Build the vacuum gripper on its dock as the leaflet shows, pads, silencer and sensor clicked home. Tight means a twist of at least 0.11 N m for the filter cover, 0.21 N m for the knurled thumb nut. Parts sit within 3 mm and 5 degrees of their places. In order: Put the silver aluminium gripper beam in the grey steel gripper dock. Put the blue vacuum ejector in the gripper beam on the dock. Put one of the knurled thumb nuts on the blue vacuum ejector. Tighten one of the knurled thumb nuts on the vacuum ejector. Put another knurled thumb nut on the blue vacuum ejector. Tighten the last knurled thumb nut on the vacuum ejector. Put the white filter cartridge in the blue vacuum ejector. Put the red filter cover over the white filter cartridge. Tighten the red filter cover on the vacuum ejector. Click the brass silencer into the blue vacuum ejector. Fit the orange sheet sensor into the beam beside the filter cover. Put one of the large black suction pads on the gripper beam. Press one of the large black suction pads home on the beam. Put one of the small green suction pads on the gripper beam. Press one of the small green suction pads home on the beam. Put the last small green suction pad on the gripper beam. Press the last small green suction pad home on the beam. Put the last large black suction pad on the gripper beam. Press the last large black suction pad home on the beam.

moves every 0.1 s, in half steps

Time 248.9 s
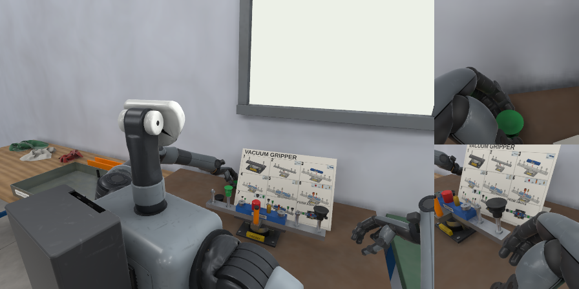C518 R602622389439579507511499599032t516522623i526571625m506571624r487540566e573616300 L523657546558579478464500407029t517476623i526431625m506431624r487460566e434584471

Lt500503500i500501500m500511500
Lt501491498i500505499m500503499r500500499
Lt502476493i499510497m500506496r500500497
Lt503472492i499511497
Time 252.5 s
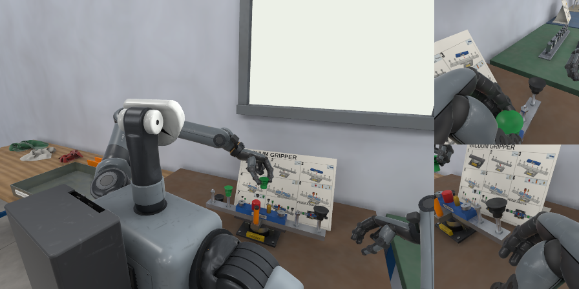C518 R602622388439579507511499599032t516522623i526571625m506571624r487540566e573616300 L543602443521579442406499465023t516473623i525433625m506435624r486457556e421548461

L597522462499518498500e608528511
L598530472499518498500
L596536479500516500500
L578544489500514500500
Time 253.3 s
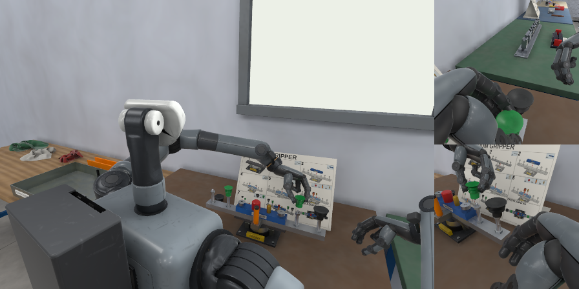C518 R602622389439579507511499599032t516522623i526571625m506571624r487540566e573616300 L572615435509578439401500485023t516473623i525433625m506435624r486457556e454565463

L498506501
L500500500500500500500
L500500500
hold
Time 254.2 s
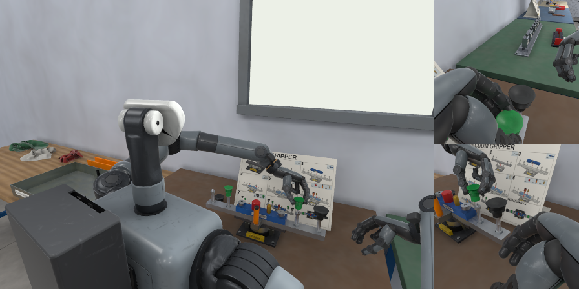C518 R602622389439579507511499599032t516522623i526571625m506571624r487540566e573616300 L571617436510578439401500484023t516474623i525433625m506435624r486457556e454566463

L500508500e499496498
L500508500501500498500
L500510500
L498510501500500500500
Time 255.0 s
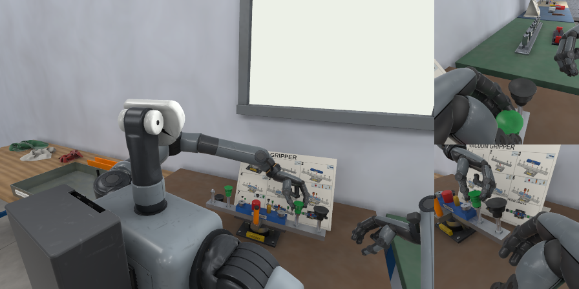C518 R602622388439579507511499599032t516522623i526571625m506571624r487540566e573616300 L571622435510579439401500484023t516473623i525433625m506435624r486457556e454567463

hold
hold
Lt503483495i499510497m500508497
Lt501500500i500501500m500501500
Lt500501500i500499500m500499500
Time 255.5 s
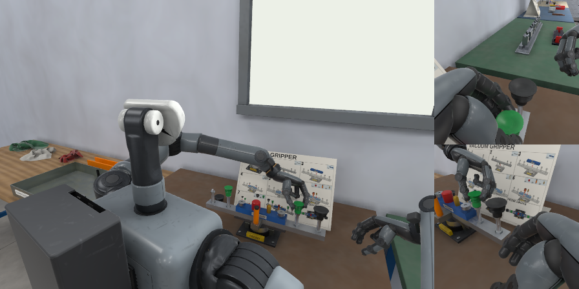C518 R602622388439579507511499599032t516522623i526571625m506571624r487540566e573616300 L572621435510579439401501484026t517475623i525432625m506434625r486457556e454567463

Lt500501500i500498500m500498500
Lt500501500i500498500m500498500
Lt500502500i500498500m500497500
Lt500508500i501493500m500491500r500501504
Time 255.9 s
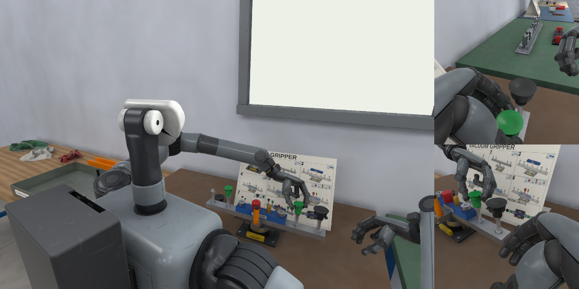C518 R602622388439579507511499599032t516522623i526571625m506571624r487540566e573616300 L571621435510579439401501484031t517477623i526429625m506431625r486457556e454567463

Lt500510500i501491500m500489500r500502506
Lt500507500r500503507
Lr500501506
Li500499499
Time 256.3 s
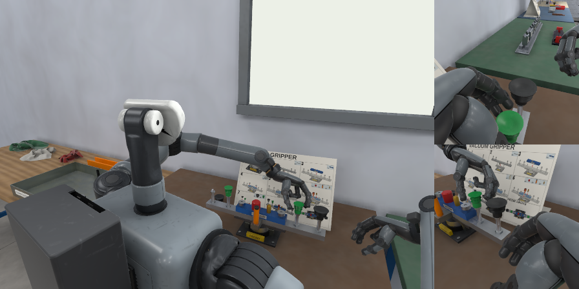C518 R602622388439579507511499599032t516522623i526571625m506571624r487540566e573616300 L571621435510579439401501484048t517485623i526421625m506421625r487460565e454567463

Lr500500503
L500490500
L499472498
L504462501
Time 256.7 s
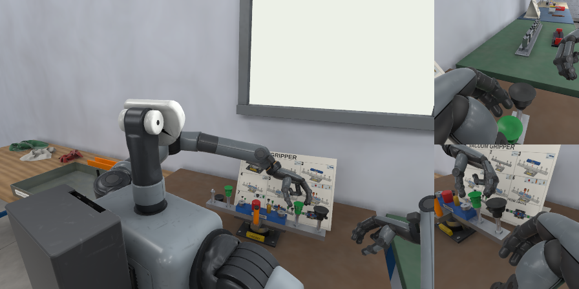C518 R602622389439579507511499599032t516522623i526571625m506571624r487540566e573616300 L572618435510579439401501484048t516486623i526421624m506421625r487460567e454566463

L515464502
L526478504
L535494506
L533504505
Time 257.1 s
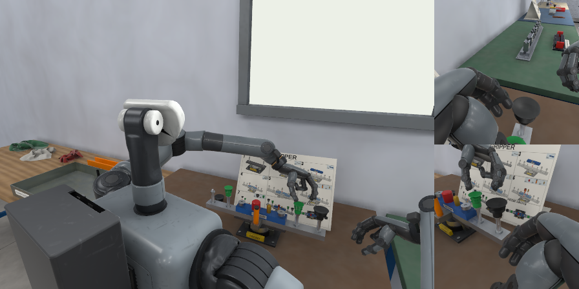C518 R602622388439579507511499599032t516522623i526571625m506571624r487540566e573616300 L577614436510579439401500485048t516486623i526421624m506421625r487460567e458567461

L526504504
L516506504e518502490
L506510500
L500516500
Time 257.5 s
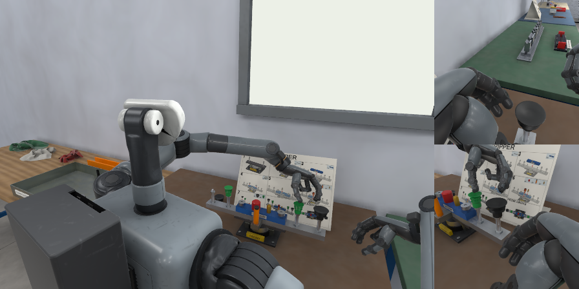C518 R602622388439579507511499599032t516522623i526571625m506571624r487540566e573616300 L581616437510579439401501485048t516486623i526421624m506421625r487460567e463568459

L497524503
L497530505
L499536502
L500536500t494501500
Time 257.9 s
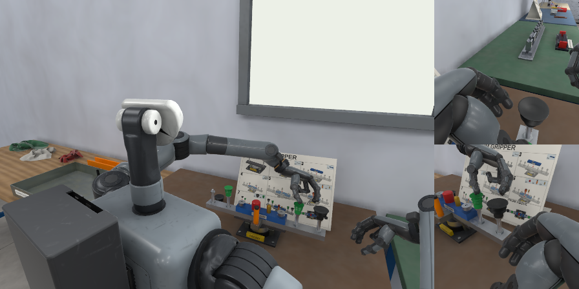C518 R601622388439579507511499599032t516522623i526571625m506571624r487540566e573616300 L580618438511578439401501484046t523484623i526421624m506421625r487460567e463570460

L501534498t492502501
Lt491503501
Lt490504501
Lt489504500
L502518493t488504500
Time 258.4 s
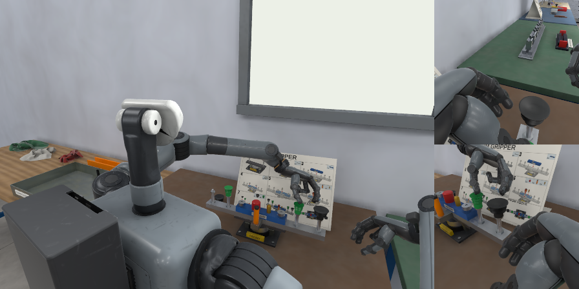C518 R601622388439579507511499599032t516522623i526571625m506571624r487540566e573616300 L580618438510578438401500484046t524484624i526421624m506421625r487460567e463570460

L503494491t487505500
L489472503502498499500t485505500
L461454529501494498500t488504500e451462517
L434452551501490496500t500500499e426460525
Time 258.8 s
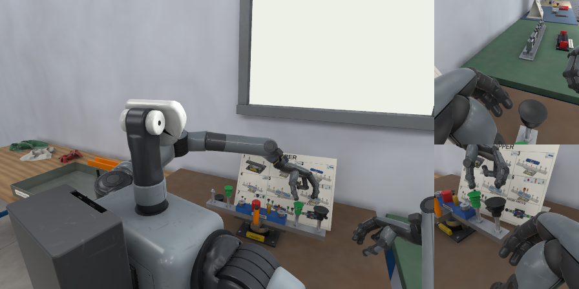C518 R602623388439579507511499599032t516522623i526571625m506571624r487540566e573616300 L577613440510579439402499483051t509488624i526421624m506421625r487460567e458566461

L419468564501488498500t507498500e414472526
L415486570500490500500t508505500i501493500m500493500e413486524
L417494571500490500500i501492500m500492500e414492520
L417498571498490501500t502506500e417498515
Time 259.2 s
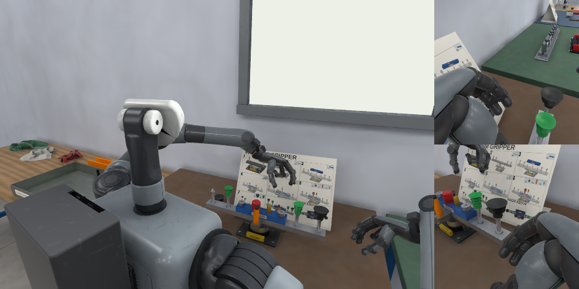C518 R602622388439579507511499599032t516522623i526571625m506571624r487540566e573616300 L562608453516579440403501475055t516489624i527418624m506418625r487460567e439561466

L415500570499490502500
L415502570501488502500
L415506570500488500500
L415510570500490500500e428506497
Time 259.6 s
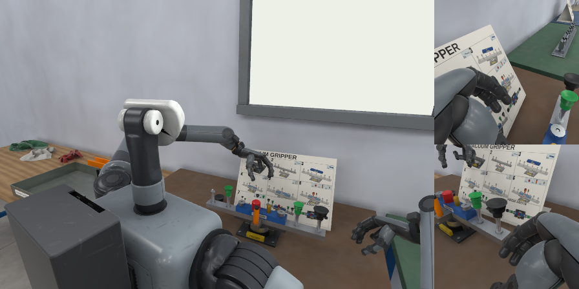C518 R602622388439579507511499599032t516522623i526571625m506571624r487540566e573616300 L542608470522579442406501465064t517493624i527413624m506413625r487460567e421563468

L415512570501490502500e436508495
L417514569499488502500e439508491
L417520569498488501500e445510490
L417522569500490500500
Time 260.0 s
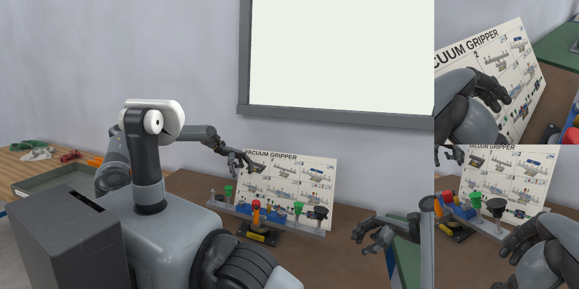C518 R602622388439579507511499599032t516522623i526571625m506571624r487540566e573616300 L523612486527578444410500457064t517493624i527413624m506413625r487460567e407564466

L418528567501490502500
L420532566501488502500
L422538566500488500500
L422546561500490500500e472512492
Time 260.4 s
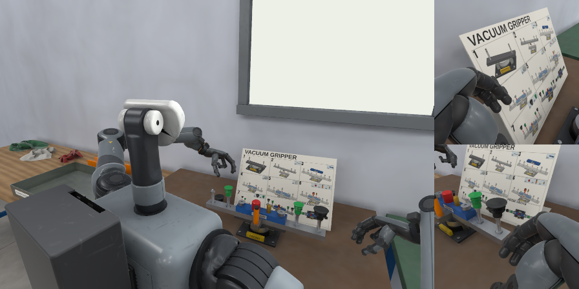C518 R602622389439579507511499599032t516522623i526571625m506571624r487540566e573616300 L508617499531579447413500450064t517493624i527413624m506413625r487460567e398568463

L426556558500490500500
L434568551500488500500
L446582542501488502500
L462586526501490502500
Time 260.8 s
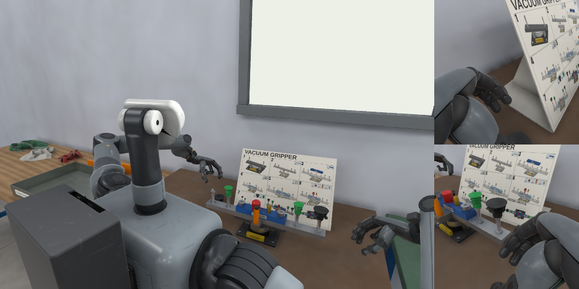C518 R602622389439579507511499599032t516522623i526571625m506571624r487540566e573616300 L492633512536579450418500442064t517493624i527413624m506413625r487460567e394572462

L481584512500490500500
L496566501500492500500
L501544496e508508506
L503524495
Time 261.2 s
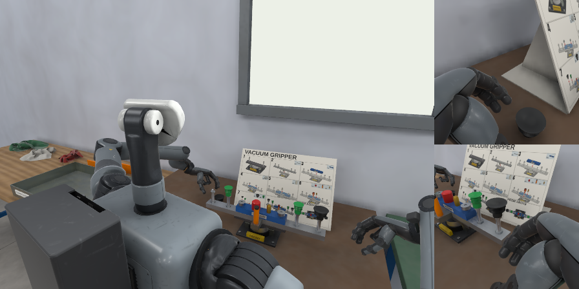C518 R602622389439579507511499599032t516522623i526571625m506571624r487540566e573616300 L490647513538579452422500438064t517493624i527413624m506413625r487460567e394577463

L501508498500498500500
L499504498
L500500500
hold
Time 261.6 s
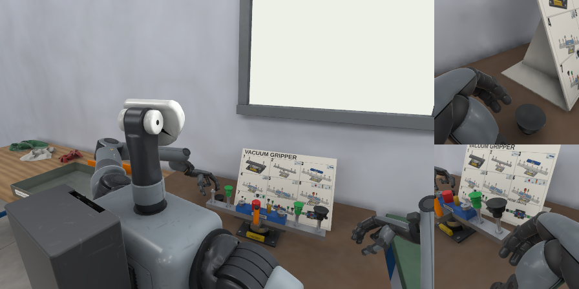C518 R602622388439579507511499599032t516522623i526571625m506571624r487540566e573616300 L490649512539579452422500437064t517493624i527413624m506413625r487460567e394577464

hold
hold
L513502494
L528506489
L538512486
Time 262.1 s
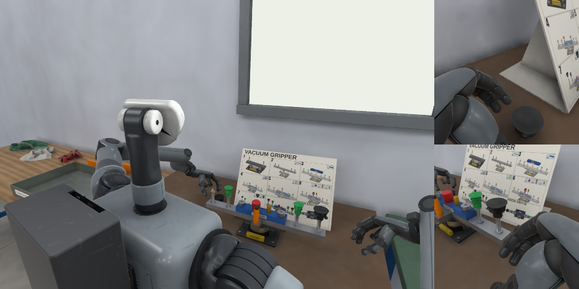C518 R602622389439579507511499599032t516522623i526571625m506571624r487540566e573616300 L493649511539579452422500437064t517493624i527413624m506413625r487460567e396577464

L537514485
L529520485
L520524483502500499500
L511524488
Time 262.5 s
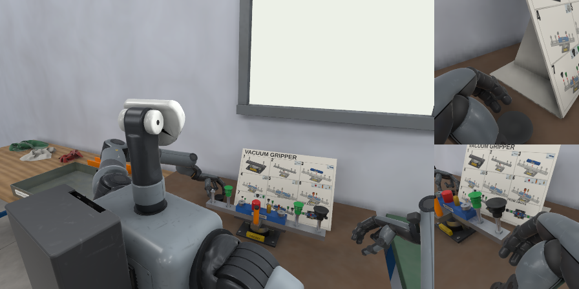C518 R602622388439579507511499599032t516522623i526571625m506571624r487540566e573616300 L499653509539579452422500437064t517493624i527413624m506413625r487460567e399579466

L506516492
L503508495
hold
hold
L500500500t500496500i500504500m500503500
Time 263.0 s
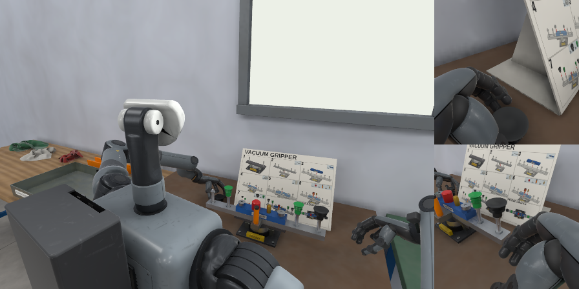C518 R602622388439579507511499599032t516522623i526571625m506571624r487540566e573616300 L500656507539579452422500437064t517493624i527413624m506413625r487460567e399580466

Lt500490500i499510500m500508500
Lt500487500i499513500m500512500
Lt500488500i499512500m500512500
Lt500490500i499511500m500512500
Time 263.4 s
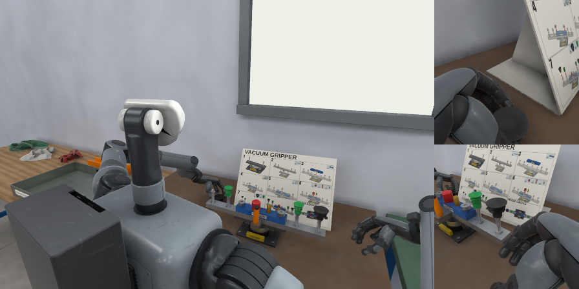C518 R602622389439579507511499599032t516522623i526571625m506571624r487540566e573616300 L500656507539579452422500437042t517483624i526424624m506424625r487460567e399580466

Lt500503500i500499500m500512500
Lt501495499i500503499m500501499
Lt502481496i499508498m500505497r500500497
Lt503468491i499514497m500508495
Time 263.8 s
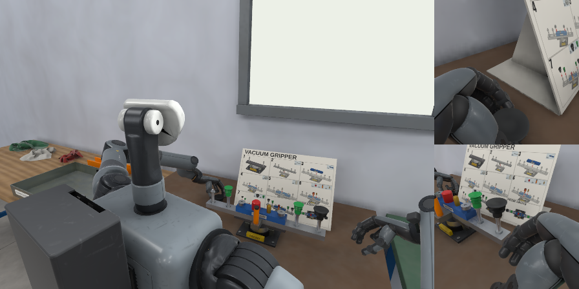C518 R602622389439579507511499599032t516522623i526571625m506571624r487540566e573616300 L500656507539579452422500437040t517484624i526426624m506429625r487460567e399580466

Lt502477495i499511498m500508497r500500497
Lt502476495i499513498m500511497r500500497
Lt502477495i499514498r500500497
Lr500500497
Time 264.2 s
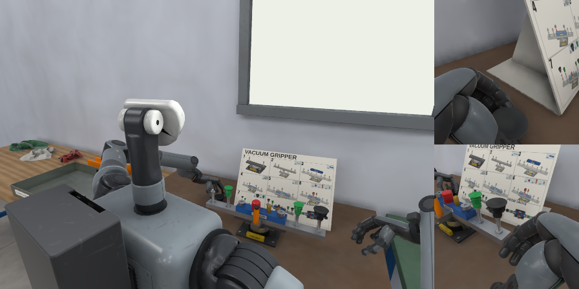C518 R602622389439579507511499599032t516522623i526571625m506571624r487540566e573616300 L500656507539579452422500437037t516481623i526426625m506428624r487460561e399580466

Lr500500497
hold
L500496500t504477494r500499497
L500484500
L499470498
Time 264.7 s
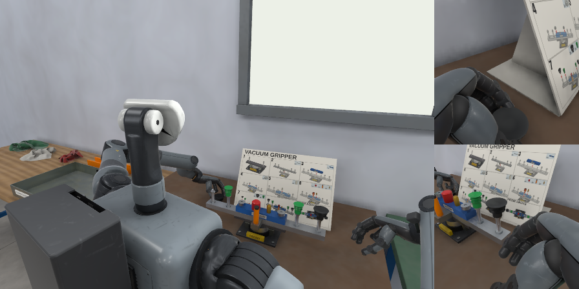C518 R602622389439579507511499599032t516522623i526571625m506571624r487540566e573616300 L500655507539579452422500437037t516481623i526426625m506429624r487459558e399579466

L498448494r500499499
L497428490e486462490
L497414482498500501500e478456482
L494410473e470458476
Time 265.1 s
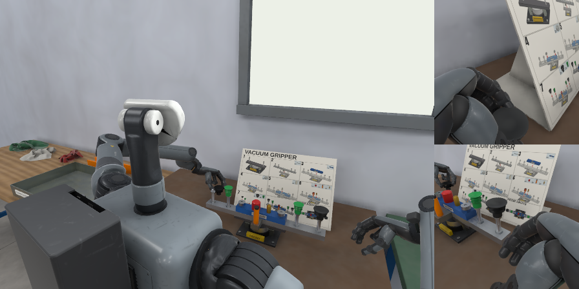C518 R602622389439579507511499599032t516522623i526571625m506571624r487540566e573616300 L500643506539579452422500437037t517481623i526426625m506429624r487458557e395572463

L490412461t503475494i499514496m500511496r500499500e464460471
L488414454t503472493i499516496m500513496e458468467
L488422445498500499500t503469491i499518496m500514495e457472463
L485428436t504467490i499518496m500515495
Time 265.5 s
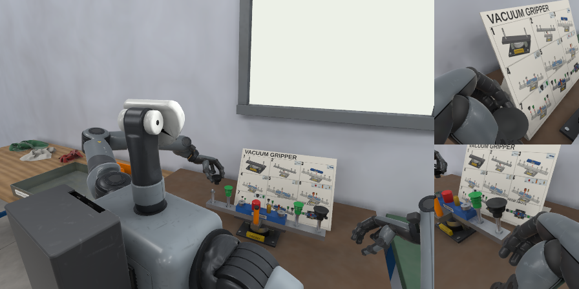C518 R602622388439579507511499599032t516522623i526571625m506571624r487540566e573616300 L498624497539579452422500437036t516481623i526426625m506429624r486457557e386564456

L484438426
L483452424
L484480434498502499500
L488508447
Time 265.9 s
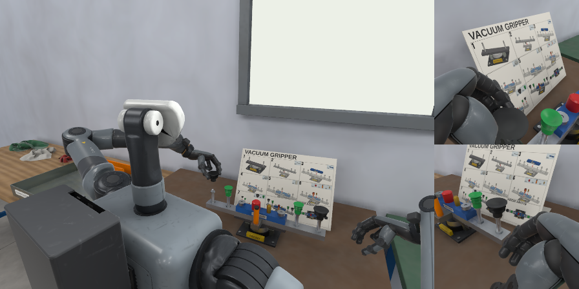C518 R602622388439579507511499599032t516522623i526571625m506571624r487540566e573616300 L494612480539578452422500437036t516480623i526427625m506429624r486457557e377562447

L494520473
L498520492
L500514500
hold
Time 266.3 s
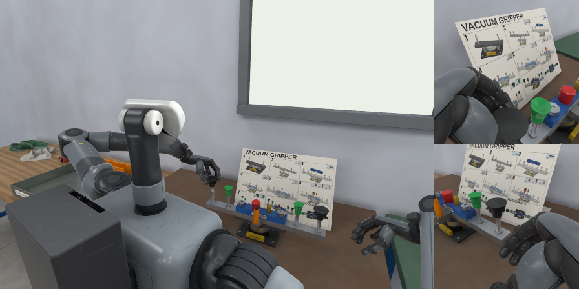C518 R602622389439579507511499599032t516522623i526571625m506571624r487540566e573616300 L493616476539578451422499437036t516480623i526427625m506429624r486457557e375563446

hold
hold
L500502500
L502506499
L502508499
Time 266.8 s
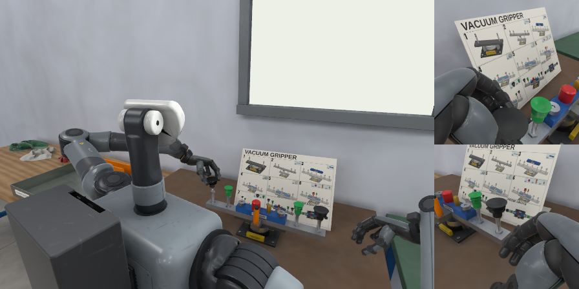C518 R602622388439579507511499599032t516522623i526571625m506571624r487540566e573616300 L493617476539578451422499437036t516480623i526427625m506429624r486457557e375563446

L502510499
L500510500
L500510500
L500510500
